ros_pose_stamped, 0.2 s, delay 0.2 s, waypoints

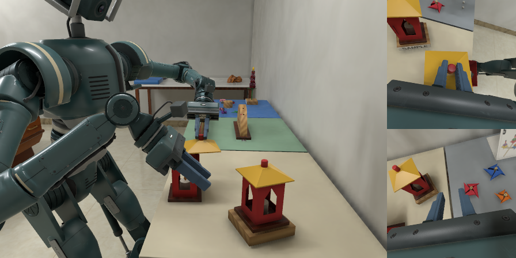R 480 -235 243, 72 19 -67, 26 -97 0, 30. L 369 123 209, 15 -73 -67, -98 -22 2, 17. Base. Camera 621 -727 510, -30 91 -30, 95 31 -1
right_pose: {position: {x: 0.4801, y: -0.2347, z: 0.2432}, orientation: {x: -0.906, y: -0.119, z: -0.403, w: 0.054}}
right_gripper: {position: 0.0302}
left_pose: {position: {x: 0.3693, y: 0.1230, z: 0.2086}, orientation: {x: 0.716, y: -0.568, z: 0.310, w: 0.263}}
left_gripper: {position: 0.0169}
base: {forward: 0.0000, left: 0.0000, turn_left: 0.000}

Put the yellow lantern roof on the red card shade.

right_pose: {position: {x: 0.4800, y: -0.2347, z: 0.2432}, orientation: {x: -0.904, y: -0.125, z: -0.405, w: 0.058}}
left_pose: {position: {x: 0.3350, y: 0.1008, z: 0.2030}, orientation: {x: 0.687, y: -0.600, z: 0.295, w: 0.283}}
left_gripper: {position: 0.0121}
base: {forward: 0.0000, left: -0.0001, turn_left: 0.000}
